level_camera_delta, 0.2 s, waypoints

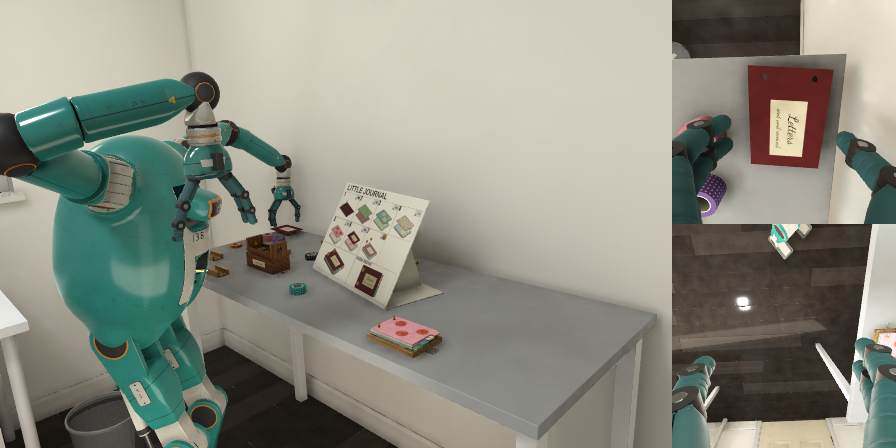R -236 214 925, 1 100 0, 73 -1 68, 126, tips 0 -75 146, 12 74 147, -12 74 147. L -238 483 2069, -4 100 -2, 79 4 62, 98, tips 0 58 145, 12 -57 147, -12 -57 147. Base. Camera 539, -1 24 97, 100 6 0

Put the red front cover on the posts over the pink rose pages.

R500500500i500500500m500500500 L498517505500500500501t500500500i500500500m500500500
